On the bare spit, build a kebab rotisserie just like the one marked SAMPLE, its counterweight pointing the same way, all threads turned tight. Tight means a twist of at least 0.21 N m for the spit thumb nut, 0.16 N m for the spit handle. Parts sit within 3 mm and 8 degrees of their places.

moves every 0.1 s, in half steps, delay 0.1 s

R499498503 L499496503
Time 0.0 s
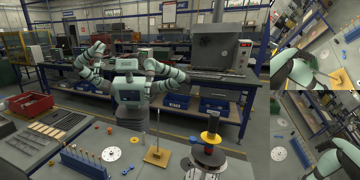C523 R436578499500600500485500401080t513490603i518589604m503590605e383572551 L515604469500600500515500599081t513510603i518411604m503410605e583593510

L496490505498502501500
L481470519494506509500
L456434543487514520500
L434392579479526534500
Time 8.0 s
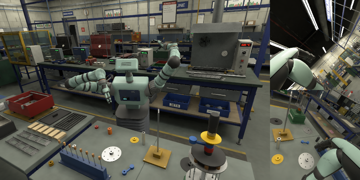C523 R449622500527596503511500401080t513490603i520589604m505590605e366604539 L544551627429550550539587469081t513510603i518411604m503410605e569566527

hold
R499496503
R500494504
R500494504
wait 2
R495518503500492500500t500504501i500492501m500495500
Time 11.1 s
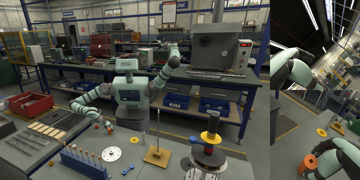C523 R440693505512596525589500455040t513513604i520566605m505565605e359658551 L544551627429550550539587469081t513510603i518411604m503410605e569566527

Rt500504500i500495500m500495500
Rt500499500i500495500m500495500
Ri500495500m500495500
Ri500495500m500501500
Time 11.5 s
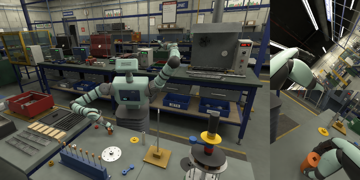C523 R440695505512596525590500455031t513516604i520560605m505560605e359659551 L544551627429550550539587469081t513510603i518411604m503410605e569566527

Ri500495500m500501500
Rt500502500i500499500m500499500
Rt500508499i499497499m500495499
Rt501511499i499496499m500494499
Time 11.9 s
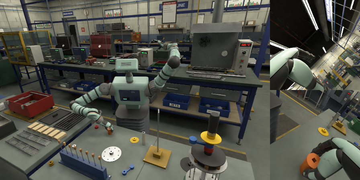C523 R440695505512596524590500455031t513514604i520556606m505559605e359659551 L544551627429550550539587469081t513510603i518411604m503410605e569566527

hold
Rt501511498i500495498m500496498
Rt501513498i499494498m500494498
R501492502t501514497i499493498
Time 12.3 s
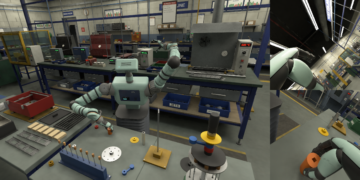C523 R440695505512596524590500455027t513516604i520556605m505557605e359659551 L544551627429550550539587469081t513510603i518411604m503410605e569566527

R501460502t501515497i499492498m500493498
R499432503
R499450503t501516497i499491498m500492498
R501480502t501518496m499491497
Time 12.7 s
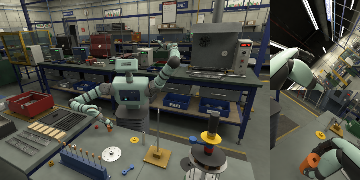C523 R440687505512596524589500455027t513516604i520555605m506557605e358654550 L544551627429550550539587469081t513510603i518411604m503410605e569566528

Rt501520495i498490497m499490496
Rt502521495i498489497
hold
hold
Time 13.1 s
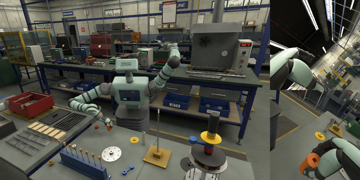C523 R440686505512596524589500455026t513517604i520555605m505556605e358653549 L544551627429550550539587469081t513510603i518411604m503410605e569566527

B501502500
B506509499
B512520498
B518530497
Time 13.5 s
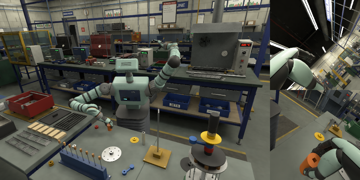C523 R441686504512596524589500455026t513517605i520555606m505556605e359653548 L545551626429550550539586468081t513510603i518411604m503410605e570566526

B523538497
B527545496
B530550495
B532553495
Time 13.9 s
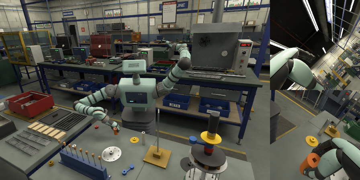C523 R457686490512596524589500454026t513517605i520555606m505556605e373653537 L563551611430550551538587468081t513510603i518411604m503410605e584566513

B533555496
B532554496
B531551495
B528546495
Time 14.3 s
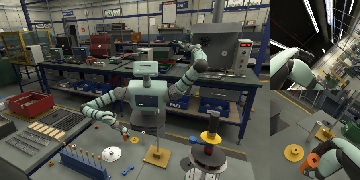C523 R477686473512596524588501453026t513517605i520555606m505556605e393653521 L585551591430550552538587468081t513510603i518411604m503410605e604566494

B524540497
B519532498
B513522498
B507511499
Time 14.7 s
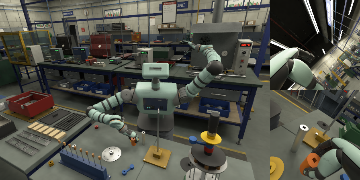C523 R491686461512596524588501452026t513517605i520555606m505556605e408653509 L600551578431549553537587468081t513510603i518411604m503410605e618566480

hold
hold
hold
hold
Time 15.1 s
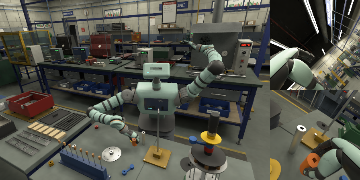C523 R491686460513596524588500452026t513517605i520555606m505556605e411653507 L599551578431550553538587467081t513510603i518411604m503410605e621566477

hold
R503472501500506500500
R499444503500512500500
R498418504500518500500
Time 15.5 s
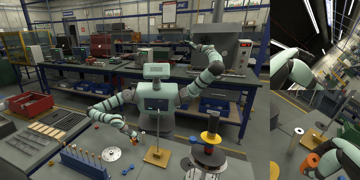C523 R492684460513596524587500450026t513517605i520555606m505556605e410651507 L600551577431550553538587467081t513510603i518411604m503410605e621566477

R499402503500522500500
R501394502500524500500
R503394501500524500500
R506396499500524500500
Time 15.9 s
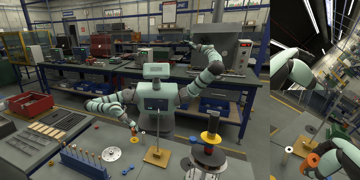C523 R491661460517596521576501435026t513517605i520555606m505556605e408637507 L600551578431550553538587467081t513510603i518411604m503410605e621566477

R511398495500524500500
R520402490500524500500
R528404485499524498500
R537408480499526498500
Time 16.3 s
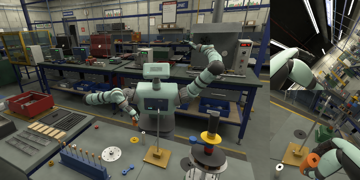C523 R495640458520596517563501422026t513517605i520555606m505556605e410623504 L600551578431550553538587467081t513510603i518411604m503410605e621566477

R544412475500526500500
R549414472500524500500
R552414470499524498500
R554414469499524498500
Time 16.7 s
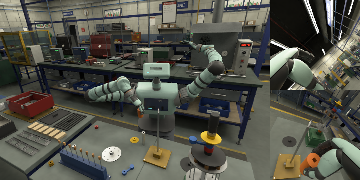C523 R505620452523596514547501412026t513517605i520555606m505556605e419610493 L600551577431550553538587467081t513510603i518411604m503410605e621566477

R554416469498524501500
R555416471498524501500t501521495m500491497
R554416469497526499500
R554416469497526499500
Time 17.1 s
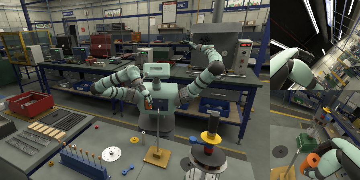C523 R517602444525596509530502405026t513517605i520555606m505556605e433595484 L600551577431550553538587467081t513510603i518411604m503410605e621566477

R552422470497524499500
R544450475497524499500
R531486481497524499500
R515520491499520498500
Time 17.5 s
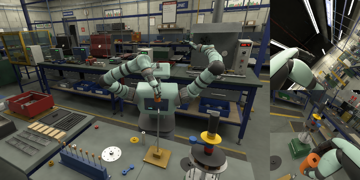C523 R527589438526596504512501401026t512517605i520555606m505556605e449582482 L601551577431550553538587467081t513510603i518411604m503410605e621566477

R502540499499516498500e494516490
R497530502e492516491
hold
hold
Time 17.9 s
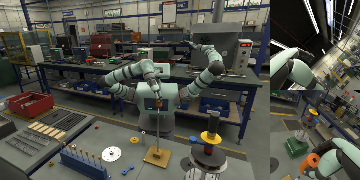C523 R529596437527596501502501400026t512517605i520555606m505556605e451582481 L600551577431550553538587467081t513510603i518411604m503410605e621566477

hold
R498508513
R497520518500502500500
R497526518
